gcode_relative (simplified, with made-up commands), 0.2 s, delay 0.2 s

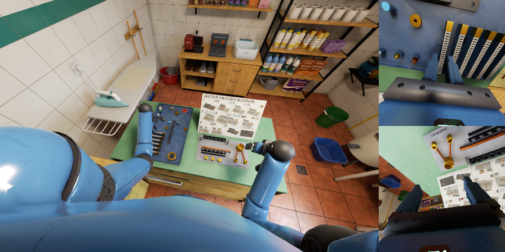R 442 -266 1107, 43 -6 -90, 14 99 0, 94. L 527 379 946, 0 0 -100, -100 -4 0, 21. Base. Camera 100 16 1718, 55 13 -82, 23 -97 0

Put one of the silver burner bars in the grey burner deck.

T2 G91 G1 X0.1 Y-1.7 Z-12.8
